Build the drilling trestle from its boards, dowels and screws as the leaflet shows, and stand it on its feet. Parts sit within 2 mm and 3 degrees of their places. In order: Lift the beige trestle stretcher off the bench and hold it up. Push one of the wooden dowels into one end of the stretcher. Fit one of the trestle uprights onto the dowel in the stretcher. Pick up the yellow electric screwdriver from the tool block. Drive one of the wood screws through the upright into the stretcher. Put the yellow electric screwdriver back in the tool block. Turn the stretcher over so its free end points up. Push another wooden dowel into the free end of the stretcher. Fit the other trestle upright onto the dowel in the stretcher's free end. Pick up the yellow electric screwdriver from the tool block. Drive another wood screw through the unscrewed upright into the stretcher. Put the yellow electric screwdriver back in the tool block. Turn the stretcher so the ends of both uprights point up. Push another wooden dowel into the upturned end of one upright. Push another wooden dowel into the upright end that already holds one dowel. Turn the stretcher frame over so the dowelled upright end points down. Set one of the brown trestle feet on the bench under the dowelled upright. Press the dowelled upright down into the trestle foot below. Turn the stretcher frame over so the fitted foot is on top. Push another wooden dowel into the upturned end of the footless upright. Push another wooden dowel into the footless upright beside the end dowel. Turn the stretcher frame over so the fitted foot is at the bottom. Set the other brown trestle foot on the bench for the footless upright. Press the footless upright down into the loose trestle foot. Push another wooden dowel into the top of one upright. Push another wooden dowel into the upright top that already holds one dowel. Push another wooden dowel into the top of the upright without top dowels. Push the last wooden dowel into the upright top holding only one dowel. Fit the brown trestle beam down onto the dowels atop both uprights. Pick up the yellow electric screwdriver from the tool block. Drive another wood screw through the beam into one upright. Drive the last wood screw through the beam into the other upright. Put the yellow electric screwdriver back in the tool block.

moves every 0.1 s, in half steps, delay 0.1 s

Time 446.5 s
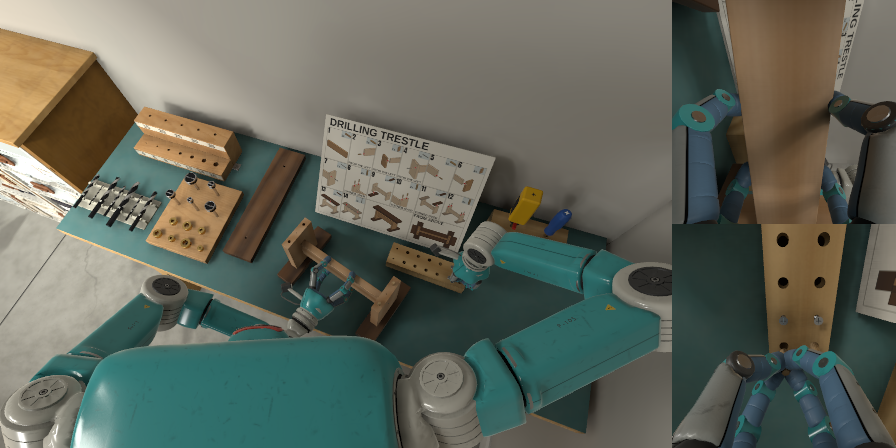C564 R563738324500600500593500537001t500494622i507500622m500509623r493500622e600641280 L487732326558502581443430543078t500548623i544500623m500457622r451500622e391703301

R468458503 Li440495464m508558462r554497474
R445468507500502500500 Li440495463m508558461r554497474
R435472509500504500500 Li440495463m508558461r554497474
R434468507500506500500 Li440495464m508558461r554497474
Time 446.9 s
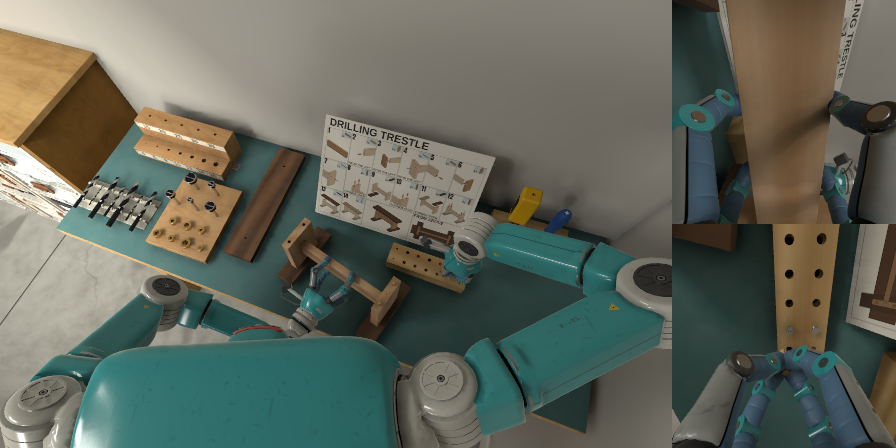C564 R553729326500600500593500536001t500494622i507500622m500509623r493500622e599639283 L487732326558502581443430543078t500548623i544500623m500457622r451500622e391703301

R428460508500506500500 Li440495464m508558462r554497474
R425454508500504500500e474494547 Li440495464m508558462r554497474
R425452508500504500500 Li440495463m508558461r554497474
R430452509500504500500 Li440495463m508558461r554497474
